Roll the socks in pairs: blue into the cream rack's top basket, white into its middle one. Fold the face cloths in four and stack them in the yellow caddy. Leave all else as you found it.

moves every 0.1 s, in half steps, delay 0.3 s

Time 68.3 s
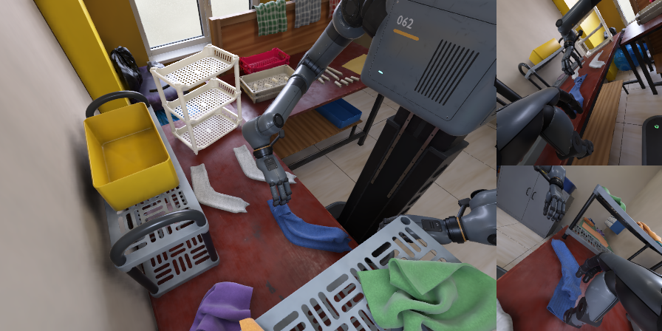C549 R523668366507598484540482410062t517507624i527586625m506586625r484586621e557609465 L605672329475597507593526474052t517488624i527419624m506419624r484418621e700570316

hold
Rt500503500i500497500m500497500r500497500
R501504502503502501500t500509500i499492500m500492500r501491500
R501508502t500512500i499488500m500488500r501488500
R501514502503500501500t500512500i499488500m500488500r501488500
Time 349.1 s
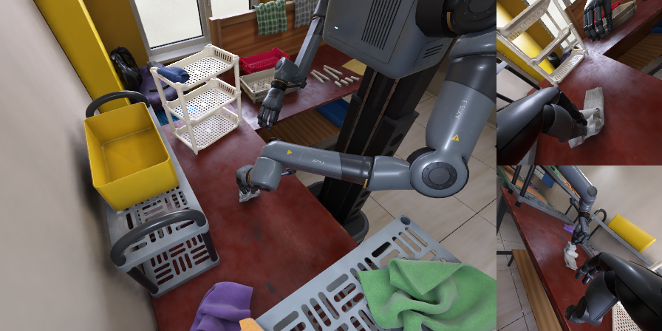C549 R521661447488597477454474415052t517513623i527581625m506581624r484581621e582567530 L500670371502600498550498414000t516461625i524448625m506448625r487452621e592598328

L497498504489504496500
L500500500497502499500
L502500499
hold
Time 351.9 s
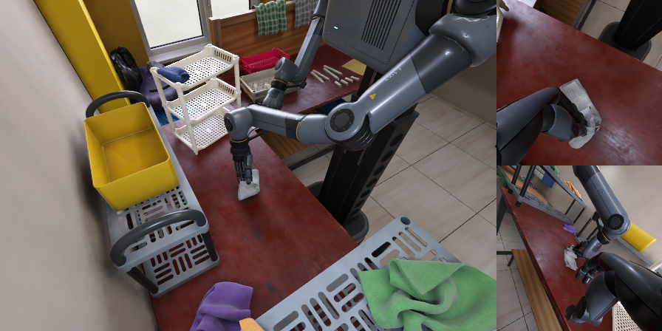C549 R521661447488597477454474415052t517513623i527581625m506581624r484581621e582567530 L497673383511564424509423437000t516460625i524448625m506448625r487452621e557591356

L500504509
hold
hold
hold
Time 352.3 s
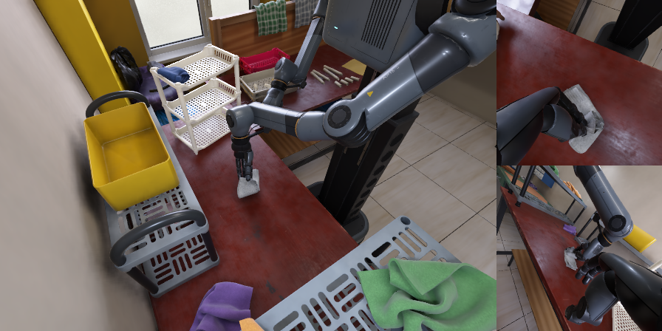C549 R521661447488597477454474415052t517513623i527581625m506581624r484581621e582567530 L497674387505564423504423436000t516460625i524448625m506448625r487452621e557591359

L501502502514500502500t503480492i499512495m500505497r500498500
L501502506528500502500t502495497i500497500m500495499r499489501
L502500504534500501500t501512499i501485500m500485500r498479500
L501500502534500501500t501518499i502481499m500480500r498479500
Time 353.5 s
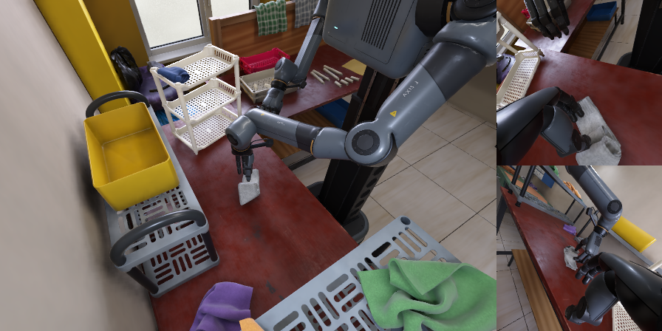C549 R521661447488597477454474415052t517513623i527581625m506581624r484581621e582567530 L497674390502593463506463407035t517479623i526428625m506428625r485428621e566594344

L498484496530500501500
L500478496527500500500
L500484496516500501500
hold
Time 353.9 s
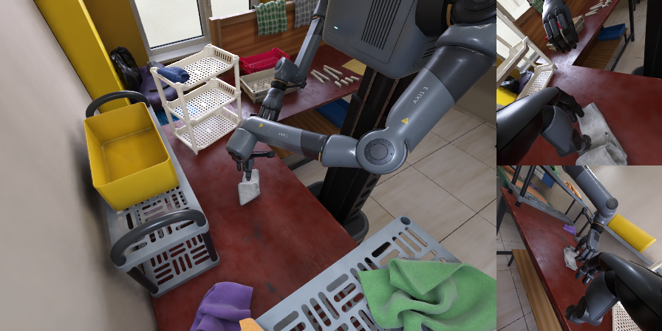C549 R521661447488597477454474415052t517513623i527581625m506581624r484581621e582567530 L497673391501599486506486401034t517479623i526428625m506428625r485428621e571596340

hold
L501500502
L500498500502500499500t500502500i500497500m500497500r500497500
L502490495513500500500t500508500i501492500m500492500r499491500
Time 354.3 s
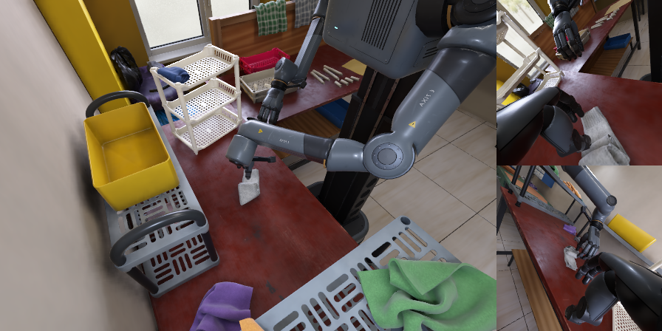C549 R521661447488597477454474415052t517513623i527581625m506581624r484581621e582567530 L497670391500600496506496400034t517479623i526428625m506428625r485428621e573596338

L503480487525498501500t500513500i501488500m500488500r499488500
L505482479528492502500i501490500m500490500r499490499
L505488473528488502500t500506500
L506494471526486503500
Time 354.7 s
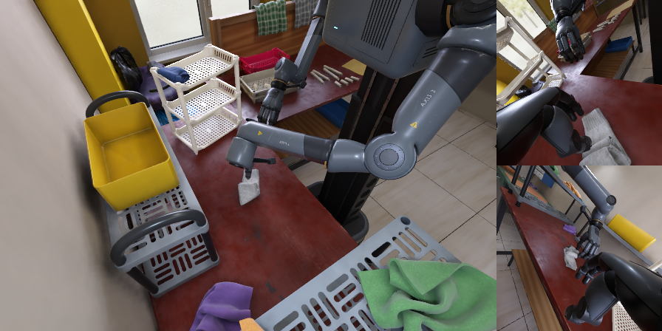C549 R521661447488597477454474415052t517513623i527581625m506581624r484581621e582567530 L497668391500600506507506400048t517485624i526421625m506421625r485421622e575596336

L506494471524486504500r500499500
L506496472524486504500
L505494473524486504500
L506494472524486504500
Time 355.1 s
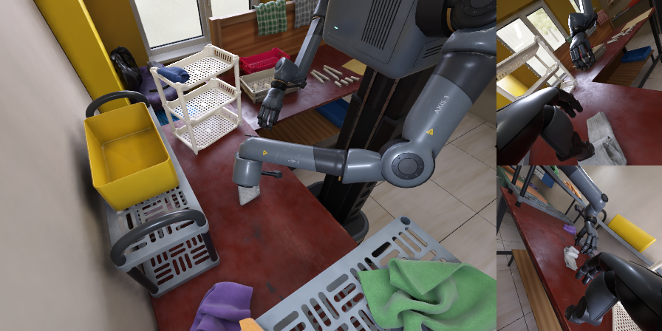C549 R521661447488597477454474415052t517513623i527581625m506581624r484581621e582567530 L498666386497597522515523404060t517491624i527415625m506415625r484415621e580597334

L506496472522488505500
L503498483513492505500
hold
L500500500
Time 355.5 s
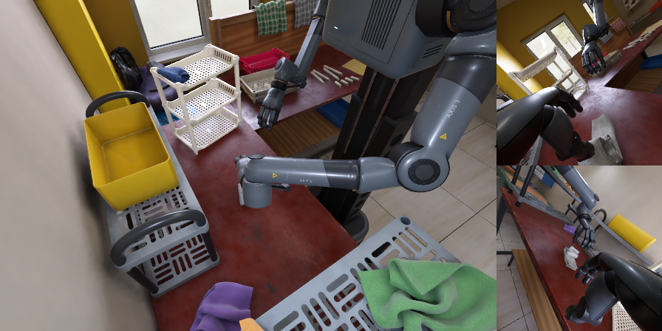C549 R521661447488597477454474415052t517513623i527581625m506581624r484581621e582567530 L499664380490591540524542412060t517491624i527415625m506415625r484415621e588600333

hold
L500502500t500503500i500498500m500497500r500498500
L501506497495504498500t500508500i501492500m500492500r499492500
L502512495489508496500t500510500i501490500m500490500r499490500
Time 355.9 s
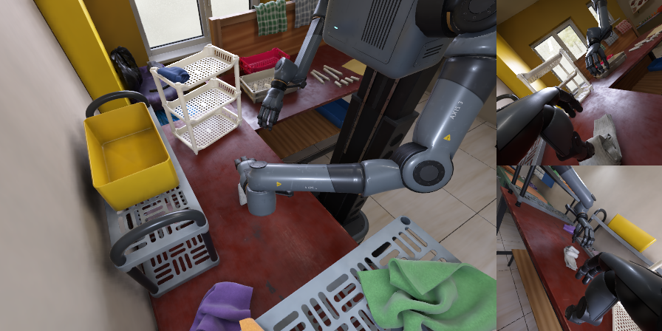C549 R521661447488597477454474415052t517513623i527581625m506581624r484581621e582567530 L499664379488590542525544413060t517491624i527415625m506415625r484415621e589600333

L500520491485510496500m500493500
L500528491482510495500
L501532493487508497500
L500536496493506499500
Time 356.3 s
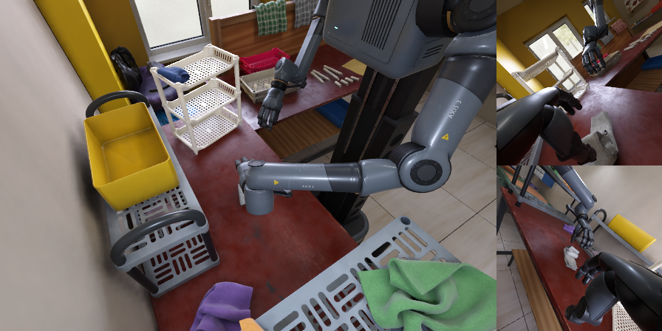C549 R521661447488597477455474415052t517513623i527581625m506581624r484581621e582567530 L499667378492593536521537410078t517500624i528406625m506406625r483406621e586599333

L500536500
L501534502
L500526504
L499518503
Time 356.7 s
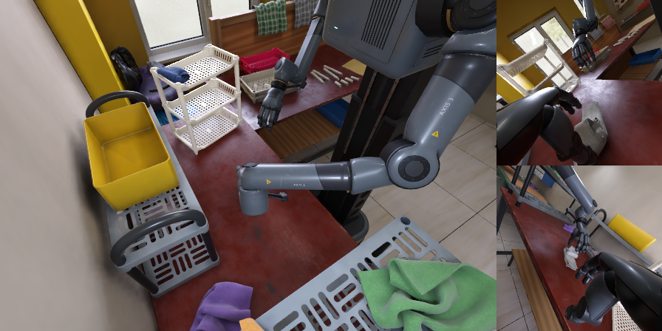C549 R521661447488597477454474415052t517513623i527581625m506581624r484581621e582567530 L499674377495595531517531407080t517502624i528405625m506405625r483405621e583598334

L499510503
hold
hold
hold
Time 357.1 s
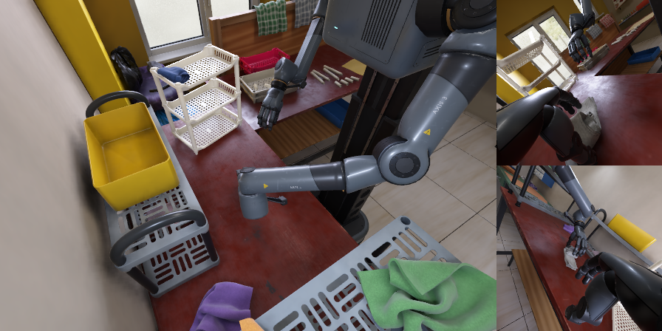C549 R521661447488597477454474415052t517513623i527581625m506581624r484581621e582567530 L499679377495595530517531406080t517502624i528405625m506405625r483405621e580599337

L499502503495500498500t500495500i500505500m500505500r501506500
L499504507490500498500
L498506510487500497500t500495500i500505500m500505500
L498508510485500496500t500495500i500505500m500505500r500505500e497498495
L498506510486500498500t500495500i500505500m500505500r500505500e496496493
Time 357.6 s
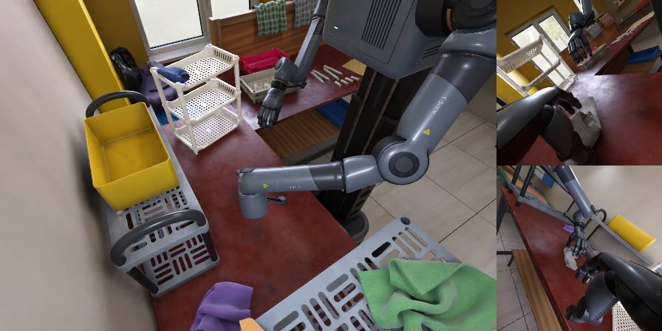C549 R521661447488597477454474415052t517513623i527581625m506581624r484581621e582567530 L499679378495596528518528406075t517500624i528407625m506408625r483408621e580599338

L500506509487500497500t500495500i500505500m500505500r500505500
Lt500495500i500505500m500505500r500505500
Lt500495500i500505500m500505500r500505500
L500500500503500501500t500495500i500505500m500505500r500505500
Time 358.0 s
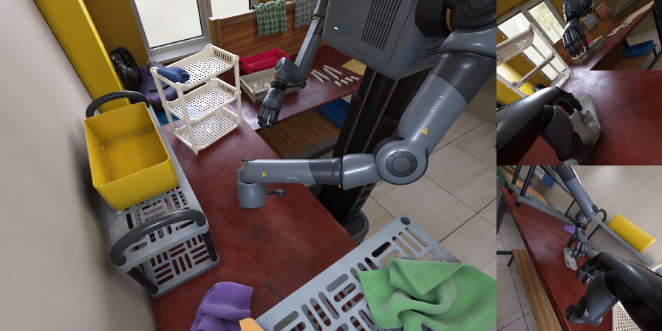C549 R521661447488597477454474415052t517513623i527581625m506581624r484581621e582567530 L499681379497598519518519404065t517495624i527413625m506413625r484413621e579598337

Lt500495500i500505500m500505500r500505500
L499500498503500501500t500495500i500505500m500505500r500505500
L499500498503500501500t500496500i500505500m500505500r500505500
L500500500503500501500t500496500i500505500m500505500r500505500
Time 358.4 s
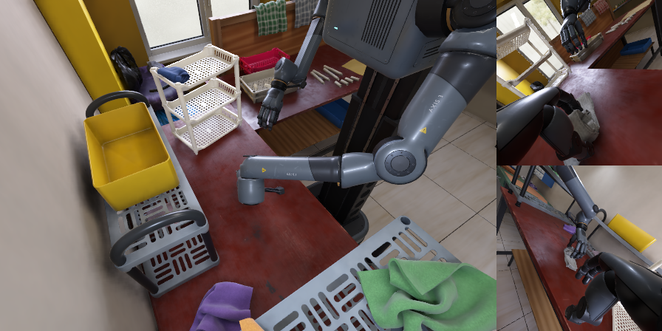C549 R521661447488597477454474415052t517513623i527581625m506581624r484581621e582567530 L499681380498599517518517403054t517490624i527419625m506419625r484419621e579598337

L502500499505500502500t500496500i500505500m500505500r500505500
Lt500496500i500505500m500505500r500505500
L501502497504500500500t500496500i500505500m500506500r500505500
L501502497504500500500t500496500i500505500m500505500r500505500
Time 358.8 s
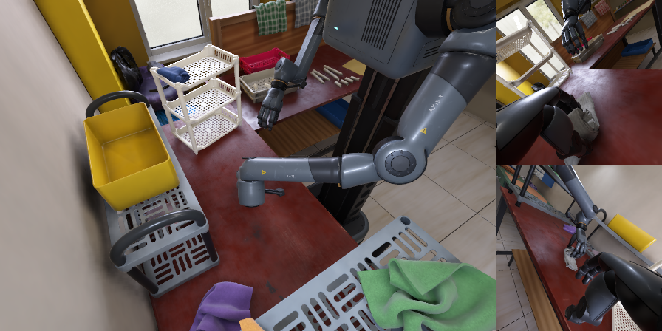C549 R521661447488597477454474415052t517513623i527581625m506581624r484581621e582567530 L499681380497598518518518403044t517485624i526425625m506425625r485425621e579598337

L499502498507500501500t500495500i500505500m500506500r500505500
L500502500507500501500t500495500i500505500m500506500r500505500
L500502500507500501500t500495500i500505500m500506500r500505500
L501502497510500502500t500495500i500505500m500506500r500505500
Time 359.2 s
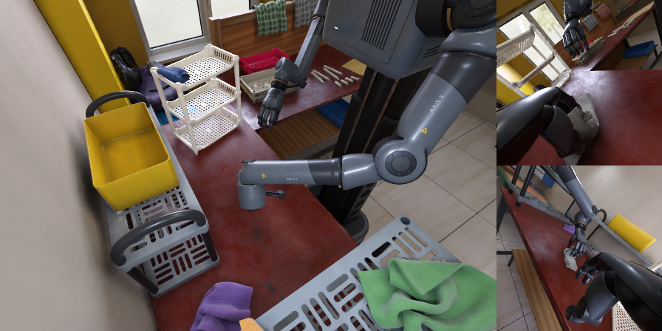C549 R521661447488597477455474415052t517513623i527581625m506581624r484581621e582567530 L499681379496598522518522404034t517481624i526431625m506431625r485431621e579598337

L501502497510500502500t500495500i499505500m500506500r500505500
Lt500495500i499506500m500506500r500505500
Lt500494500i499506500m500506499r500505500
Lt500494500i499506500m500507499r500505500
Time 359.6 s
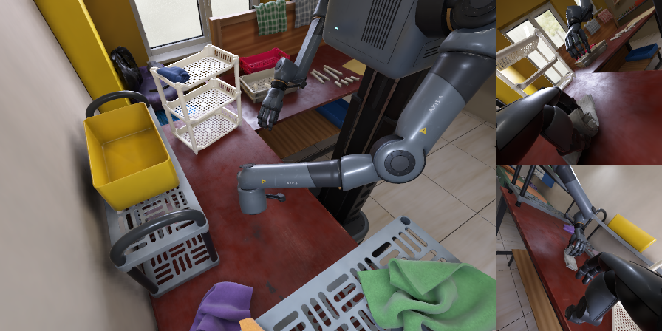C549 R521661447488597477454474415052t517513623i527581625m506581624r484581621e582567530 L499681379495596527518528406023t517477624i525436625m506438625r486437621e578599338

Lt500493499i499507499m500507499r500505500
Lt500497499i499508499r500505500
Lt500497499i499508499m500507499r500505500
Li499508499m500502499r500506500
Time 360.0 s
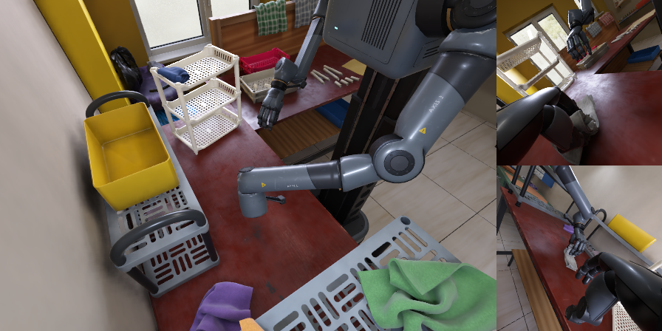C549 R521661447488597477454474415052t517513623i527581625m506581624r484581621e582567530 L499681379495595529518530406014t517473624i524442625m506444625r487443621e578599338

Lt501493499i500504498m500503498r501506500
Lt501487497i499507497m500505497
Lt502482496i499509496m500507497
Lt502479495i499511496m500507497
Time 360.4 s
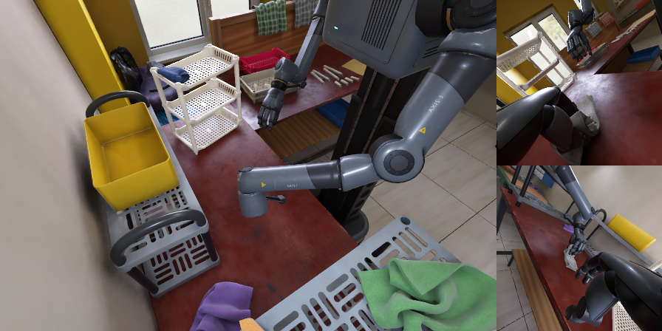C549 R521661447488597477454474415052t517513623i527581625m506581624r484581621e582567530 L499681379495595529518530406012t516475624i524446626m506446626r487448621e578599338

Lm500507497
hold
L500502500t502480494i499512495m500508496
hold
hold
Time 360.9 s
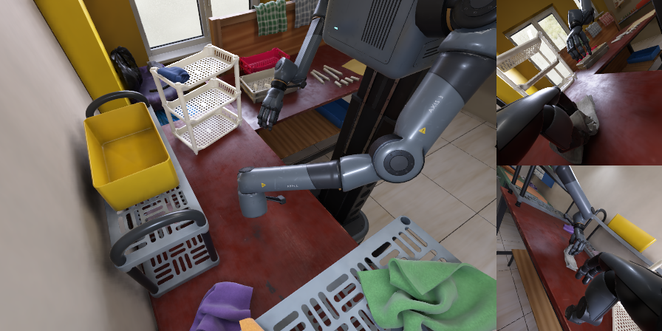C549 R521661447488597477454474415052t517513623i527581625m506581624r484581621e582567530 L499681379495595529518530406009t516472624i524446625m506446626r487451622e578599338

hold
L501494502496500500500
L501486506488502499500
L499480512478504495500
L500478518471504494500i499512496
L497478521466504494500
L496482520464506495500
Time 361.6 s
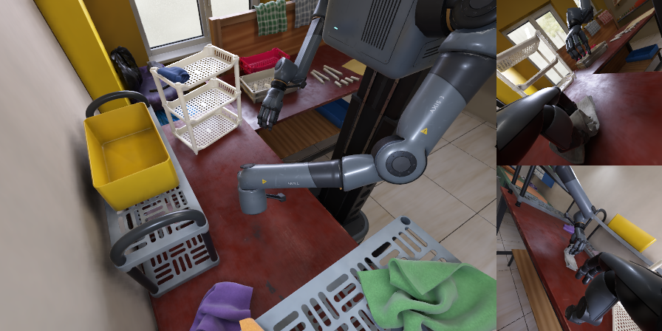C549 R521661447488597477454474415052t517513623i527581625m506581624r484581621e582567530 L499680380496597524517524404009t516472624i524447625m506446626r487451622e579598336

L498488519464506495500
L498492519464504495500i499512495
L499494521464504495500m500508497
L499496521465504497500
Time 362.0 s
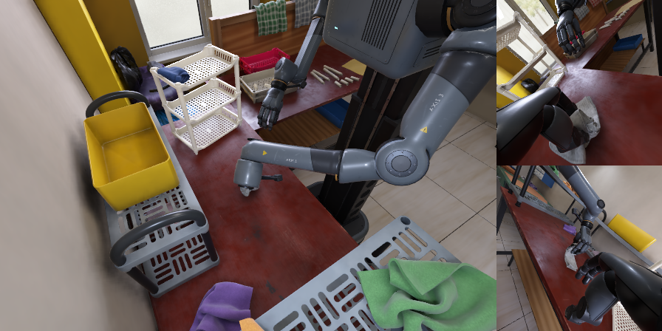C549 R521661447488597477455474415052t517513623i527581625m506581624r484581621e582567530 L499676383501600499514498401008t516472624i524447626m506447625r487452622e577596335

L499500521465504497500
L499502521464506495500
L500502522465506497500
L500502522463506498500
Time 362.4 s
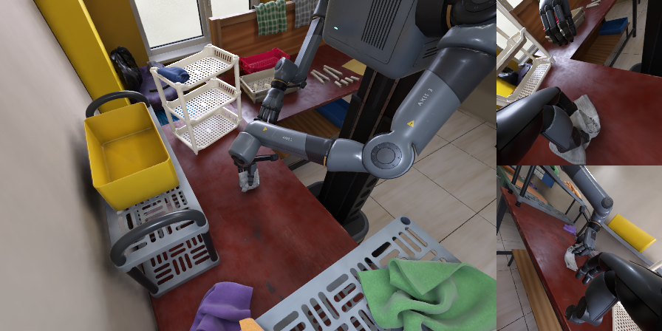C549 R521661447488597477454474415052t517513623i527581625m506581624r484581621e582567530 L499675386503597476511476404008t516472624i524448625m506447626r487452622e572595338

L499502521463506498500
L499504521463504498500t502479494
L502506521463504498500
L501510520466506499500e466484557
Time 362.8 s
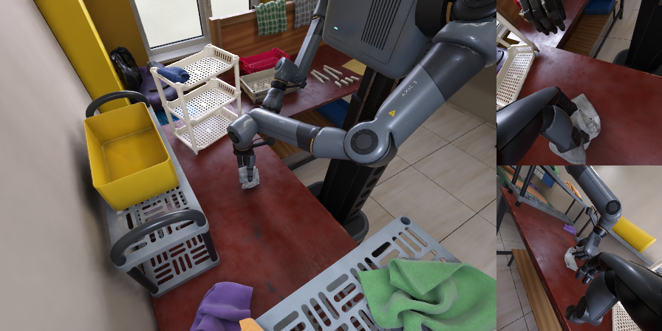C549 R521661447488597477454474415052t517513623i527581625m506581624r484581621e582567530 L498675389504587451506451413008t516472624i524448625m506448626r487452622e565594346

L501510515473506500500e468482549
L498506510480502501500e478484537
L500504504489500501500
hold
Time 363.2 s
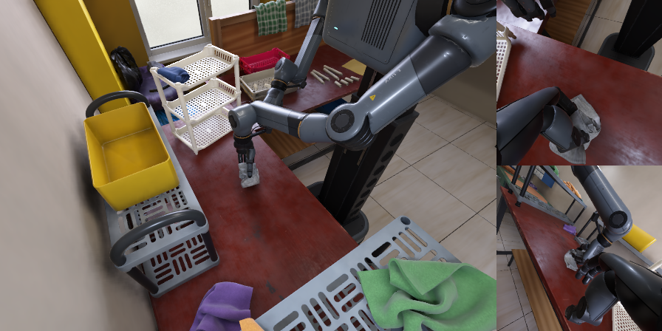C549 R521661447488597477454474415052t517513623i527581625m506581624r484581621e582567530 L498676393503569428502428431008t516472624i524448625m506448626r487452622e556591360

hold
hold
hold
hold
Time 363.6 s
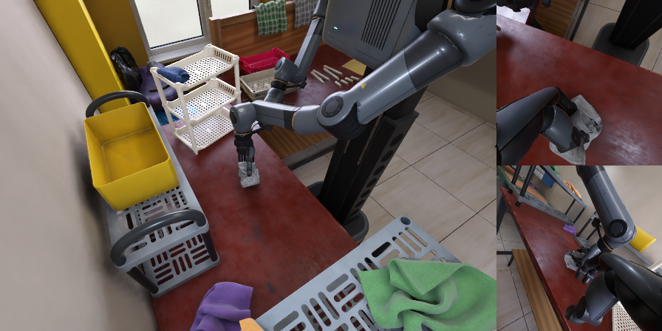C549 R521661447488597477454474415052t517513623i527581625m506581624r484581621e582567530 L498677394503564423502423436008t516472624i524448625m506448626r487452622e555590363

L499496498508500498500t502480495i499510497r500500499
L498492496515500499500t501490497i500499500m500497499r499491501e498494465
L497494499518500500500t501506500i501484502m500481501r498472502e497490462
L499500503518500500500t501517499i503473500m500469500r497470501
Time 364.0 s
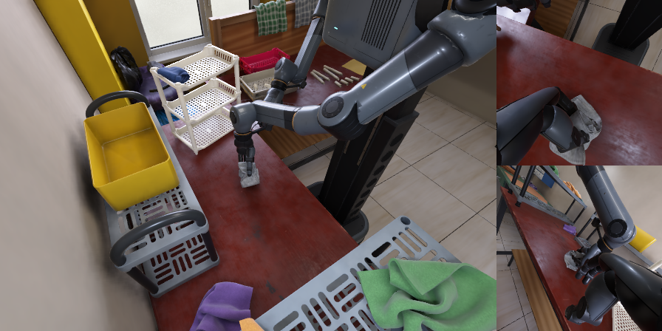C549 R521661447488597477454474415052t517513623i527581625m506581624r484581621e582567530 L498677394503565424502424435008t516472624i524448625m506448626r487452622e555590363

L500502504518500500500t500520500i502475499m500474499r498473499
L500500504518500500500i502482498m500485498r499487498
L501500506518500500500t500505500e506500477
L500500504518500500500m500499500r500499499
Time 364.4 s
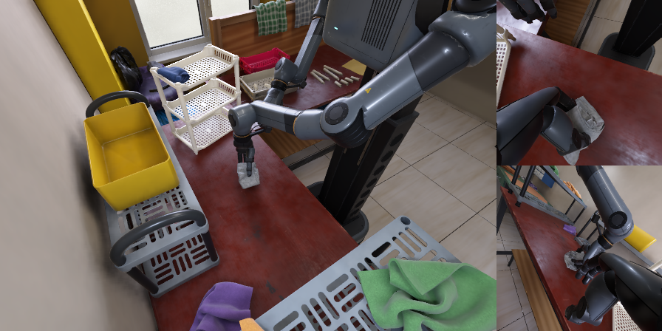C549 R521661447488597477454474415052t517513623i527581625m506581624r484581621e582567530 L498676395502575434502434425045t517485624i526425626m506421626r485422623e555589355

L500500504519500502500
L500500504519500502500
L501500506518500500500m500501500
L501500506518500500500
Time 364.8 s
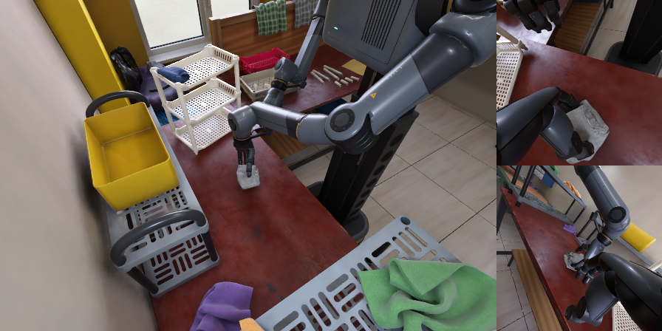C549 R521661447488597477454474415052t517513623i527581625m506581624r484581621e582567530 L498676396502583444502444417057t517490624i527417625m506416625r484417621e556589351

L499498507518500500500
L500498504518500500500
L498498505518500500500
L500498504518498500500
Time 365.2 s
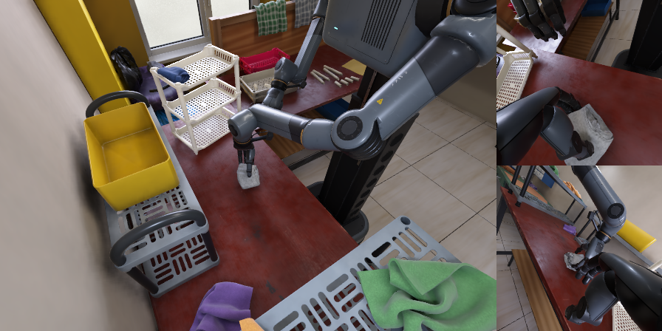C549 R521661447488597477454474415052t517513623i527581625m506581624r484581621e582567530 L498677398501589455502455411056t517490624i527417625m506417625r484417621e559590347

L501496506518498500500
L501494502518500500500
L499484498522500500500
L501474497527500500500
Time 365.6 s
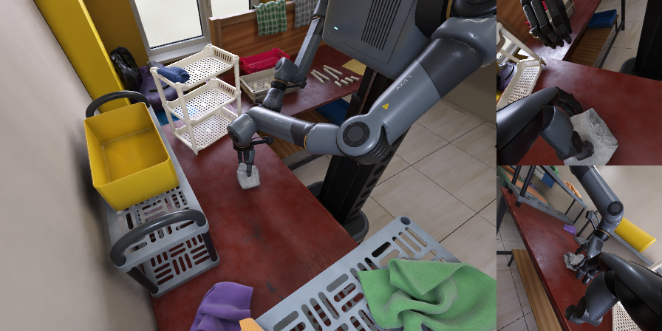C549 R521661447488597477454474415052t517513623i527581625m506581624r484581621e582567530 L498676400501595469503469405056t517490624i527417625m506417625r484417621e562591344

L501468493530500501500e527506473
L501464488531500500500e531506472
L506460477525498501500
L509454464518494500500
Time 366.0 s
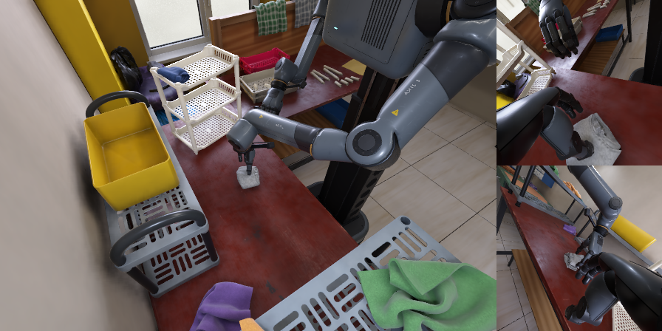C549 R521661447488597477454474415052t517513623i527581625m506581624r484581621e582567530 L498671400500599488503488401056t517490624i527417625m506417625r484417621e567592339

L512456456515494499500
L514462451515494499500
L515470446513494500500
L516476443513494500500
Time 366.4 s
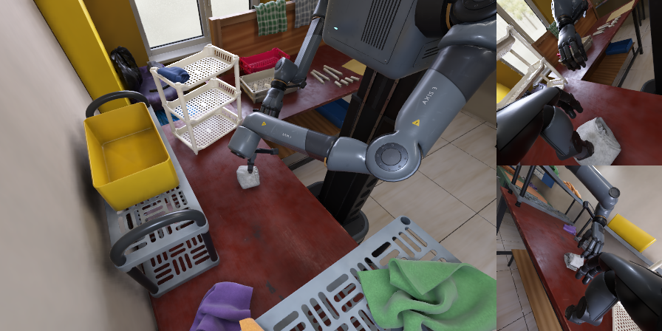C549 R521661447488597477454474415052t517513623i527581625m506581624r484581621e582567530 L499663395500600502506502400056t517490624i527417625m506417625r484417621e572592332

L517482440515494499500
L516486438513494500500
L516490438512494501500
L515492444512494501500
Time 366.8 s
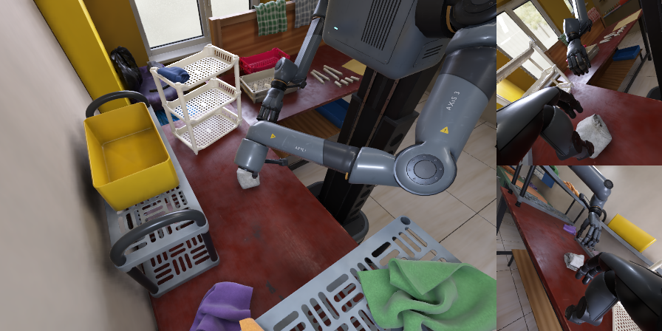C549 R521661447488597477455474415052t517513623i527581625m506581624r484581621e582567530 L502656384499599513510513401056t517490624i527417625m506417625r484417621e581591324

L509496464
L505498487502498499500
L500500500
hold
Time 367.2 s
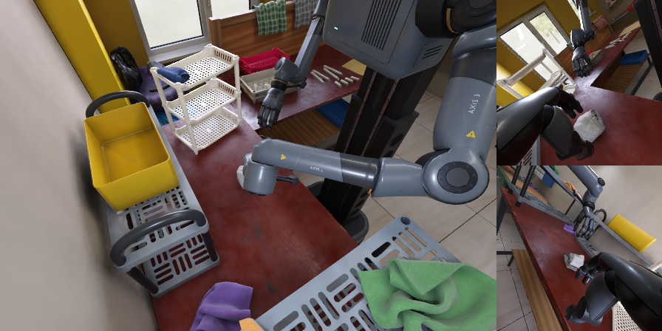C549 R521661447488597477455474415052t517513623i527581625m506581624r484581621e582567530 L506654371497598521514522403056t517490624i527417625m506417625r484417621e589589318

hold
hold
hold
Re512506492
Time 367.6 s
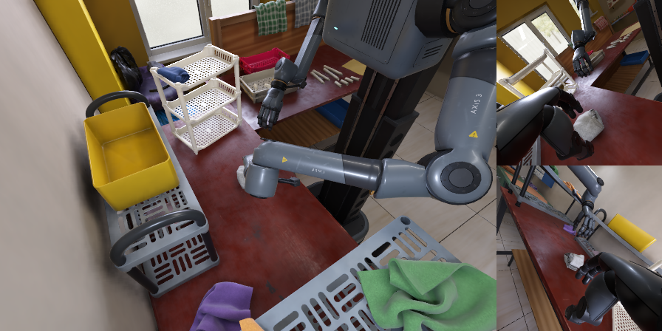C549 R521661447488597477454474415052t517513623i527581625m506581624r484581621e582567530 L506654371497598522515522404056t517490624i527417625m506417625r484417621e590589318

hold
Re521508488
Re527512482
Re530514479
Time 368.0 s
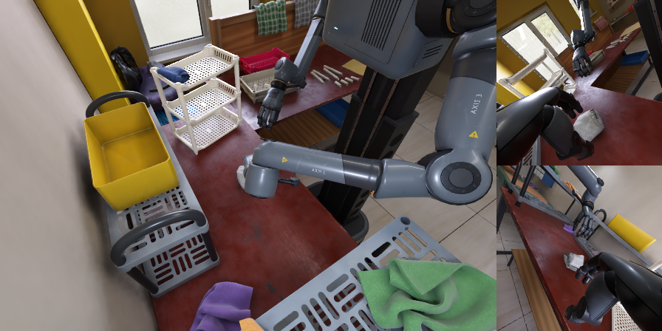C549 R521661447488597477454474415052t517513623i527581625m506581624r484581621e583568529 L506654371497598522515522403056t517490624i527417625m506417625r484417621e590589318

R499500494500502500500t500501500r500497500 L500498496
R495500485500508500500t500506500i500497500m500499500 L500498491
R490500471500514500500t500503500i500498500r500498500 L500498487500498500500
R486500458498520501500i500499500 L499496480500496500500
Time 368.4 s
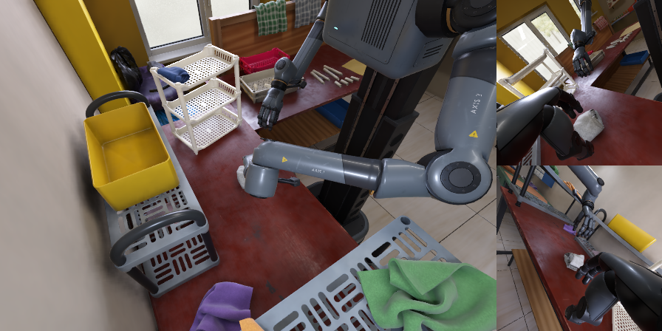C549 R521661447488597478454475415052t517513623i527581625m506581624r484581621e588570526 L506654371497598522515522403056t517490624i527417625m506417625r484417621e590589318

R483500448498524501500t500505500i500497500m500498500 L501494475500496500500
R482500446500526500500t500499500i500499500m500500501e463530498 L503494474500496500500
R483500448501528502500t500504500i500497500m500499500e458532496 L501496475
R483500448499528503500t500497500i500499500m500498500e470538484 L499496476499496498500
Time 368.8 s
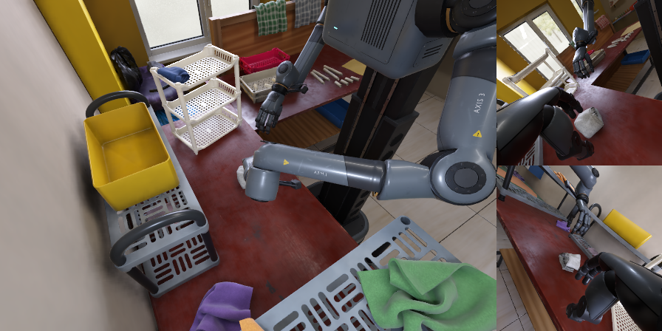C549 R518661439485596478444474421047t517516624i527579625m506581624r485579621e587573525 L506653368497598521516522404056t517490624i527417625m506417625r484417621e591588317

R482500446498528501500t500498500i500501500e487544469 L499494476
R482500446500528500500i500501500 L501494475498496501500
R485500447501528502500 L502496477498496501500
R485500447501530502500 L502498481
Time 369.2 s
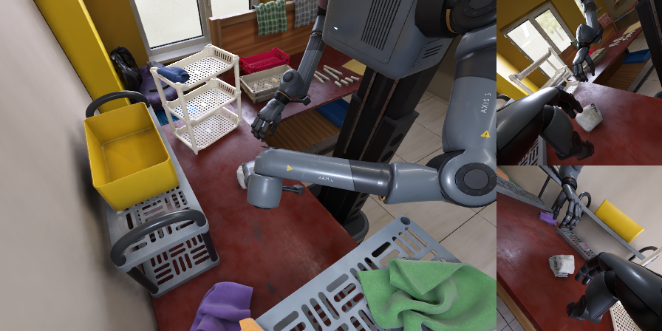C549 R515662428480596482429473434044t517517624i526577625m506579625r485579621e580580523 L506652362497598521519521404056t517490624i527417625m506417625r484417621e593587315

R482502446499530503500 L501498488500498500500
R482506446499530503500 L500498496
R483508448499532503500
R485512447499532503500e503538420
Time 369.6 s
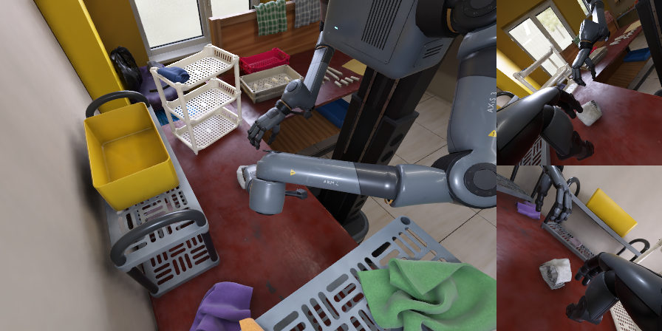C549 R510662415476596487416472454046t517516624i526578625m506578625r485579621e583594507 L506651357496598520521520404056t517490624i527417625m506417625r484417621e594586314

R483516448499532503500e481538429
R484520450499532503500e467536434
R485526456499528503500e460532442
R487534464501520502500e454526456
